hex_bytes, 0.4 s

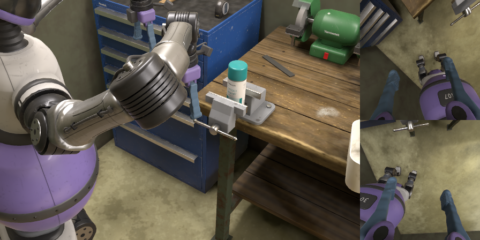R -5 635 872, 0 100 4, 50 3 -86, 100. L -124 642 1198, 2 100 0, 51 -1 -86, 100. Camera 914, -1 62 78, 100 2 0

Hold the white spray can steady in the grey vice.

82A80C82F88A83083F00083E83C81C7EB841831000
